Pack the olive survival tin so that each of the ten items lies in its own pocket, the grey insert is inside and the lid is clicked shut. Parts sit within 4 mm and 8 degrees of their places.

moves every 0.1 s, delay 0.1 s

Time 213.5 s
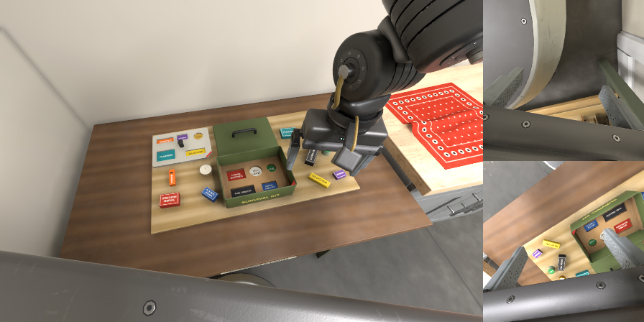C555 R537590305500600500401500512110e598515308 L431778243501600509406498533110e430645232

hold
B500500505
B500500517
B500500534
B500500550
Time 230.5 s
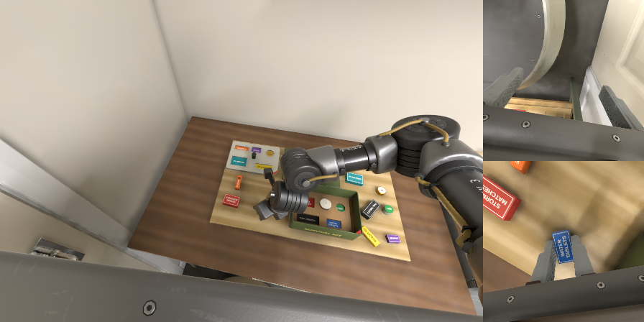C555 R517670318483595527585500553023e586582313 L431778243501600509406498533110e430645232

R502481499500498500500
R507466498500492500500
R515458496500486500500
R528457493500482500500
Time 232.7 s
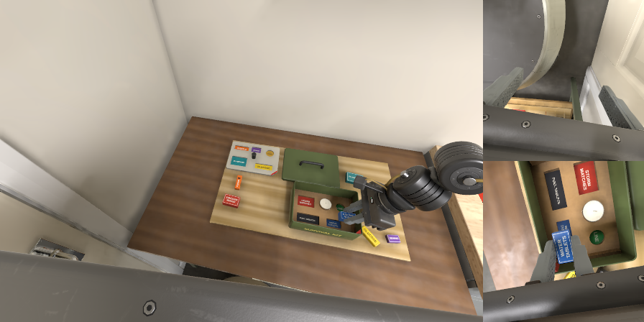C555 R576654304468595507520500598023e646564271 L431778243501600509406498533110e430645233

R492527502e491514512
R490531503
R493527502
R496520500
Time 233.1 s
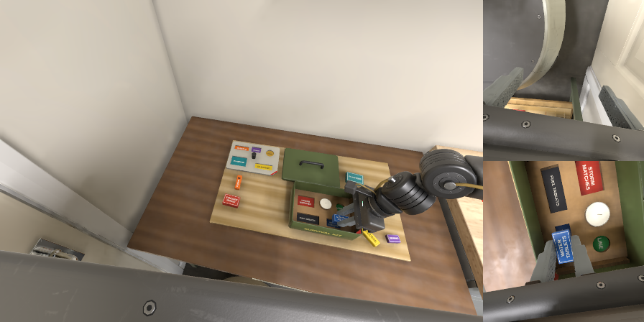C555 R573664305469595506520500598023e643570275 L431777243501600509406498533110e429645232

R499513500
R500510500
R500507500
hold
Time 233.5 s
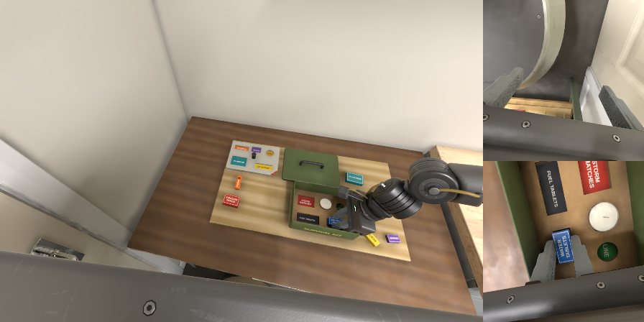C555 R572669305469595507520500598023e642573276 L431777243501600509406498533110e429645232

hold
R500500500
hold
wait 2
R500500500500500500513
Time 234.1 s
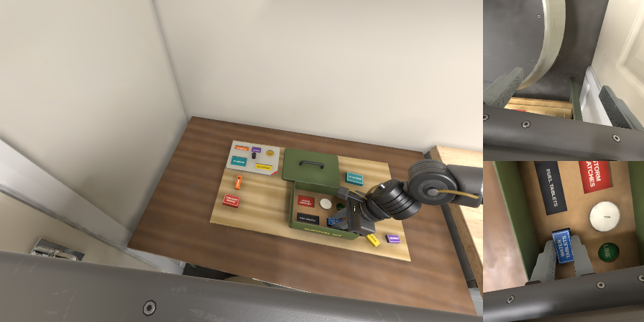C555 R572669305469595507520500598023e642573276 L431777243501600509406498533110e429645232

hold
hold
hold
R500499500
R501493500
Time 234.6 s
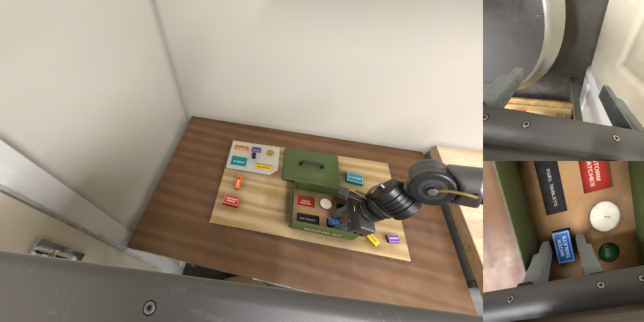C555 R572669305469595507520500598036e642573276 L431777243501600509406498533110e429645232

R502484500
R499470500
R493459502
R477459506
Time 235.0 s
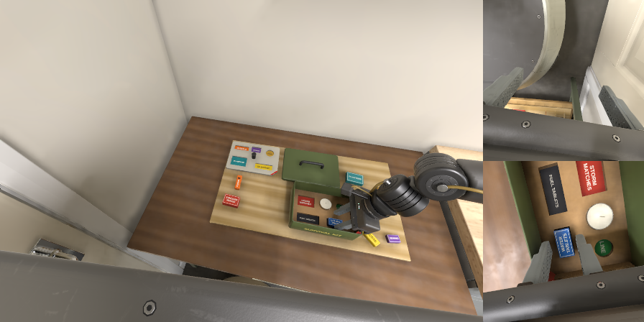C555 R572662305469595507520500598036e643570275 L431777243501600509406498533110e429645232

R460470509499500500516
R446484513e465497548
R441494515499501500500e456503551
R440502515500501500500e451506549
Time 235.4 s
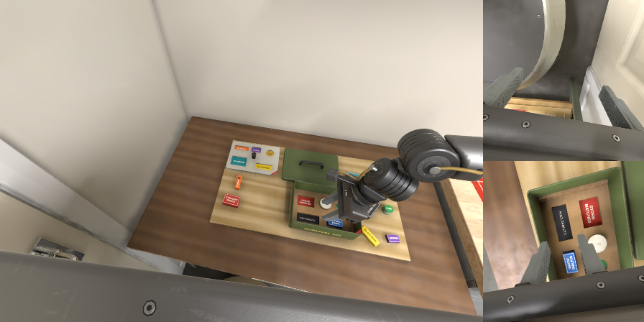C555 R557651309469595506520500598047e637565286 L431777243501600509406498533110e429645232

R441505514e448509544
R442506513e448509539
R442506514500501501500
R442507514
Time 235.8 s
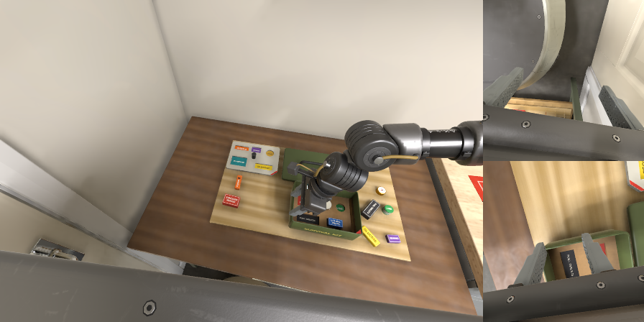C555 R532653315469595507521500598052e612569306 L431777243501600509406498533110e429645232

R441507514
R442507514
R442507514501501500500
R444509513
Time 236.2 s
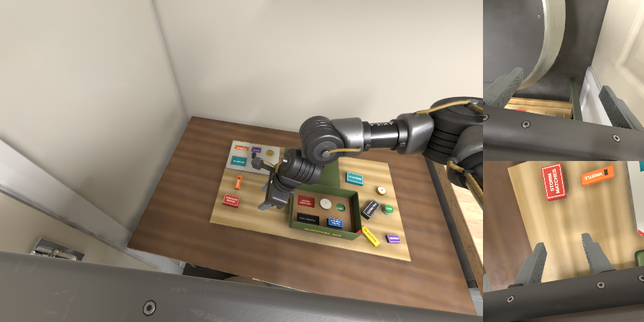C555 R512656320468595506522501598052e596572313 L431777243501600509406498533110e429645232

R448511512
R461512509
R474512506
R488509502
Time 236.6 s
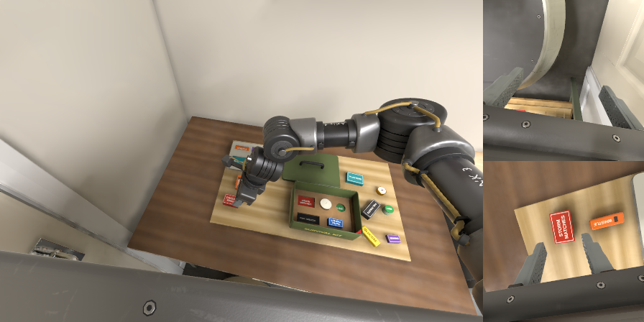C555 R495660324469595507523500597052e576576317 L431778243502600509406499533110e430645232

R496504501
hold
hold
R498506501500502501500
